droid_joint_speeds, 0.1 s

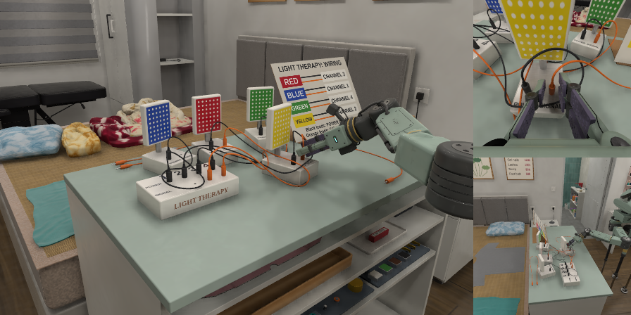R joints -80 93 89 127 142 64 -75, 796 157 918, 83 19 -53, 24 -97 2, 24. Torso joints 618. Base. Camera 135 907 1272, 74 -57 -36, -61 -80 1

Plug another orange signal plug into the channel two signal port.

[-0.09, 0.04, -0.08, 0.15, -0.07, 0.07, -0.02, 0.80, 0.001, 0.000, 0.000, 0.00]
